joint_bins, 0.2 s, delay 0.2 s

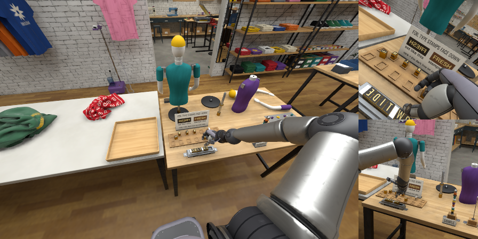R joints 141 57 -4 112 -31 5 -8, 469 -269 74, 3 37 -93, 100 -8 0, 18, tips 13 18 105, 13 61 105, 5 36 62, -8 34 55. Torso joints 787. Camera 127 -24 662, 67 -19 -72, -27 -96 0

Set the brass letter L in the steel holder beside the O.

90 120 171 95 133 114 129 56 128 128 128 128 128 128 128 128 128 128 128 128 128
